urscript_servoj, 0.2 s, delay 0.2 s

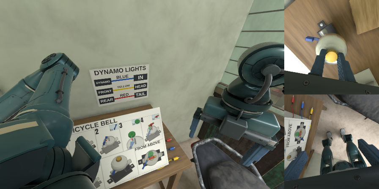R joints 106 15 -82 104 -72 98 -88, 352 6 336, 0 0 -100, 0 -100 0, 110. L joints 114 53 95 117 87 62 -67, -49 561 134, 0 0 -100, 98 20 0, 26. Torso joints 487. Base. Camera 101 56 589, 68 53 -51, 62 -79 0
servoj([1.8520, 0.2648, -1.4325, 1.8238, -1.2522, 1.7022, -1.5427]) # right
rq_move(0) # right
servoj([1.9945, 0.9177, 1.6501, 2.0430, 1.5238, 1.0807, -1.1673]) # left
rq_move(195) # left
set_torso([0.487])
set_base([0.000, 0.000, 0.0000])

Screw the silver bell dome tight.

servoj([1.8520, 0.2657, -1.4322, 1.8245, -1.2520, 1.7022, -1.5427]) # right
servoj([2.0182, 0.9104, 1.6450, 2.0503, 1.5142, 1.0564, -2.0657]) # left
rq_move(255) # left
set_base([0.000, 0.000, -0.0001])
